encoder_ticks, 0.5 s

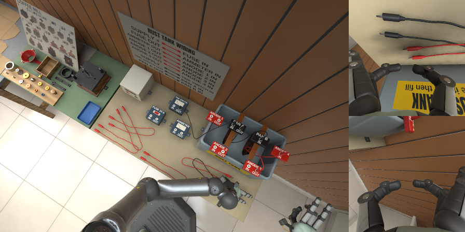R joints 42 67 -67 115 -1 -32 79, 652 -250 1034, 87 25 -42, 42 3 91, 23, tips 0 -21 129, 23 103 129, 0 19 130, -23 102 129. L joints 25 7 -45 86 -47 -77 4, 540 -30 821, 38 -7 -92, -1 100 -8, 22, tips 0 20 129, 23 -100 131, 0 -19 131, -23 -102 129. Torso joints 821. Base. Camera 372 214 1969, 18 19 -96, 71 -71 -1
2522,2807,1290,3356,2036,1685,2951,23,0,-21,129,23,103,129,0,19,130,-23,102,129,2335,2124,1535,3031,1518,1173,2088,22,0,20,129,23,-100,131,0,-19,131,-23,-102,129,821,0,0,2048

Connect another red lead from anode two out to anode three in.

2410,2777,1217,3472,2259,1598,2906,23,0,-22,129,23,104,129,0,19,130,-23,102,129,2328,2168,1566,3062,1399,1284,1977,22,0,21,129,23,-103,128,0,-19,131,-23,-102,129,821,0,0,2048
